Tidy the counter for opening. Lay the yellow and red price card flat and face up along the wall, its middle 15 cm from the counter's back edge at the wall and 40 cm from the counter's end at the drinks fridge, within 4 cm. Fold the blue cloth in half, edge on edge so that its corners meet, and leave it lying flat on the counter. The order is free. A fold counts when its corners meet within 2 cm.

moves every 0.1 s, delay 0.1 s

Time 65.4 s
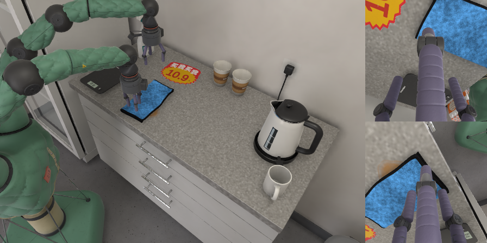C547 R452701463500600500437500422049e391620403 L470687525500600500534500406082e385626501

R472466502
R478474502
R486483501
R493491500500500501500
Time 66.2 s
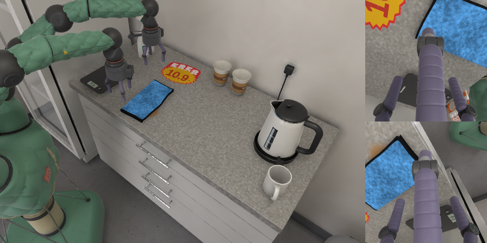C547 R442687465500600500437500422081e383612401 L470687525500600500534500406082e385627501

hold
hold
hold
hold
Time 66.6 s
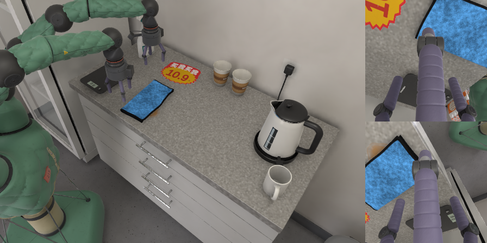C547 R442687465500600500437500422081e383612401 L470687525500600500534500406082e385626501

hold
hold
hold
hold
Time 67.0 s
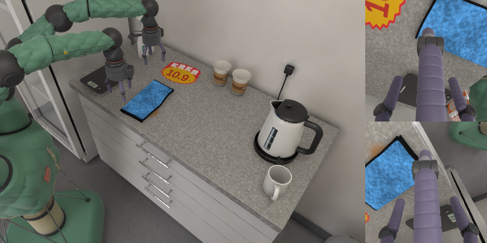C547 R442687465500600500437500422081e383612401 L470687525500600500534500406082e385626501

done
